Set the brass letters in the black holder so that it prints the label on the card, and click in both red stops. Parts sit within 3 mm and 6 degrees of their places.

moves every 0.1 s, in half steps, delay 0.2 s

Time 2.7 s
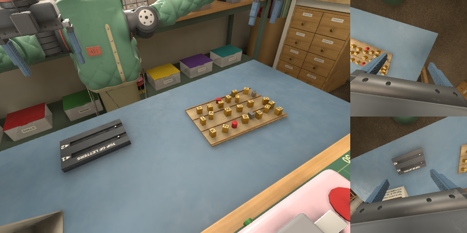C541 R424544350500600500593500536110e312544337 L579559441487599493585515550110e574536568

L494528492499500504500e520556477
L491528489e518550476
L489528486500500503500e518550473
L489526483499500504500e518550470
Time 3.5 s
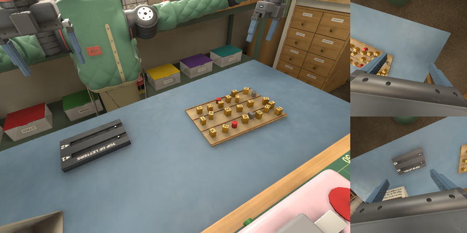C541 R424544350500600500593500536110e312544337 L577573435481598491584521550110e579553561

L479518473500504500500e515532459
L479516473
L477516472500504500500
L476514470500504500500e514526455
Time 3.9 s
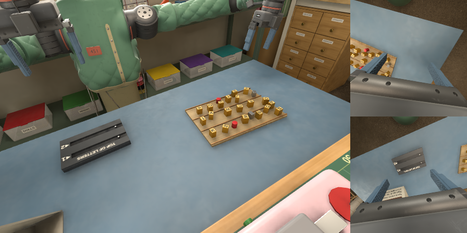C541 R424544350500600500593500536110e312544337 L573579429480598492585522548110e582559554

Re507502499 L474512469500504500500e512520453
Re506504500 L474510469500504500500e512514453
L474508469501504499500e512514450
L470506465500504497500e514510446
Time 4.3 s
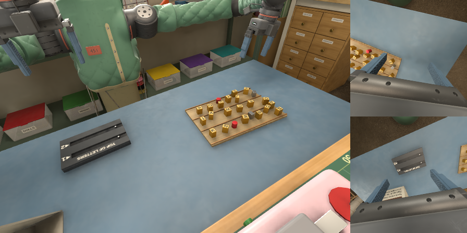C541 R424544350500600500593500536110e312544337 L568582422479598493586522546110e584562548

Re507502499 L472502466501506496500e510502450
L476504473501506496500e510502453
R497496503e507502499 L474498472501504496500e508498455
Re508508497 L473500473501504496500e511494455
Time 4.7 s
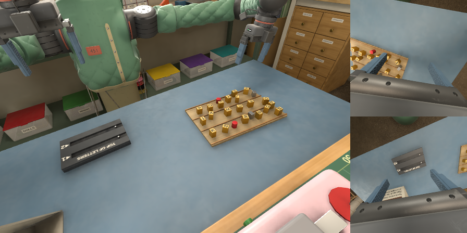C541 R424545350500600500593500536110e312544337 L563585415481598494588520543110e586563538

L474498475500504494500e505496458
L476498476500504494500e504496456
L477496477501504496500e504490459
L479494479501504496500e503486460
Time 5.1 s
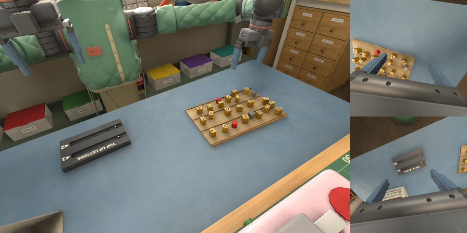C541 R424544350500600500593500536110e312544337 L558585409485599496590516540110e588561531

L480494480500502494500e503486463
L480494483500502494500e501486462
L482492485501504493500e503486466
L484492485501504493500e501484465
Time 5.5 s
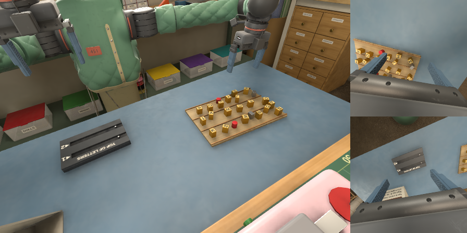C541 R424544350500600500593500536110e312544337 L554585404488599497592512538110e588558525

L484492485501502496500e501486467
L486492489501502496500e501488473
L487494490500502494500e500484475
L487492490500502494500e500484475
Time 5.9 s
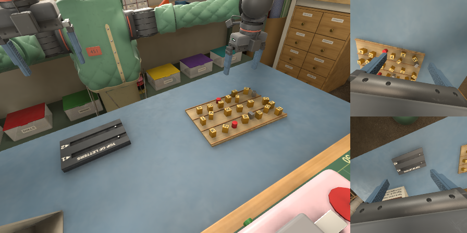C541 R424544350500600500593500536110e312544337 L551584400492600499593508536110e588555520

L489492492500502494500e500486477
L490492493501500496500e500488477
L491492494501500496500e500490480
L493494496e498490479
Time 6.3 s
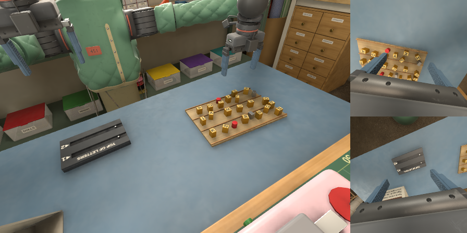C541 R424544350500600500593500536110e312544337 L549583398496600499594504535110e588551516

L493494496500502497500e500490486
L494494497500502497500e498490482
L494494497500500497500e500494486
hold
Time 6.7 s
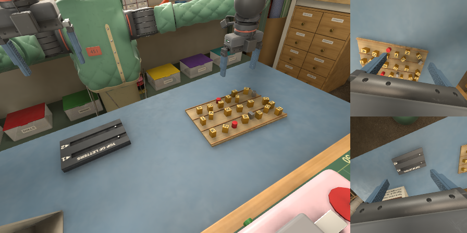C541 R424544350500600500593500536110e312544337 L548582397498600500594501534110e588549515

L497496500
hold
L496496501
hold
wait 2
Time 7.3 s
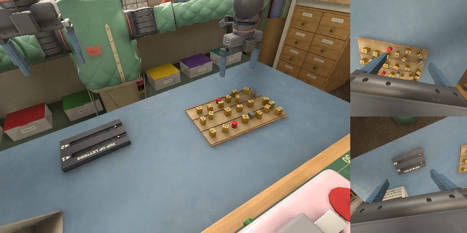C541 R424544350500600500593500536110e312544337 L547582396499600500594501535110e588548514

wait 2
L496494501
L494492503
hold
L499496501
hold
R496498501 L499498501500500497475
